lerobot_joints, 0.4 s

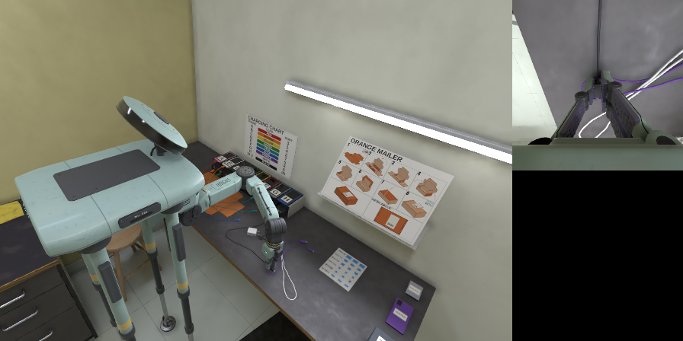R joints -6 91 90 124 -91 -89 -26, 449 -331 785, 0 0 -100, 100 -4 0, 10. Torso joints 611. Base. Camera -204 -777 1808, 63 56 -55, 70 -71 8
{"j1.pos": -6.1, "j2.pos": 91.5, "j3.pos": 90.5, "j4.pos": 124.3, "j5.pos": -91.0, "j6.pos": -88.8, "j7.pos": -26.1, "grip.pos": 8, "t1.pos": 611.0, "forward.pos": 0.0, "left.pos": 0.0, "turn_left.pos": 0.0}

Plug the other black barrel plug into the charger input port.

{"j1.pos": -9.7, "j2.pos": 95.1, "j3.pos": 81.5, "j4.pos": 125.5, "j5.pos": -99.1, "j6.pos": -93.9, "j7.pos": -25.4, "grip.pos": 5, "t1.pos": 611.1, "forward.pos": 0.0, "left.pos": 0.0, "turn_left.pos": 0.0}
